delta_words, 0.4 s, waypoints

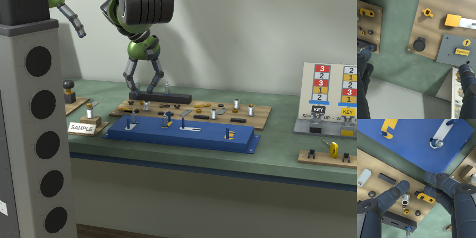R -105 455 1443, -5 100 -2, -93 -5 -36, 20, tips 0 -19 146, 12 18 147, -12 18 147. L -368 336 1613, 14 99 -2, -98 15 10, 126, tips 0 75 145, 12 -74 147, -12 -74 147. Base. Camera 552, -1 35 94, 100 1 0

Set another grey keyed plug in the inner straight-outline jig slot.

R right 64 down 1 away 173 tipaway 1 ccw 14 tipright 1 close 1t500501500i500500500m500500500 L away 1 B500500500
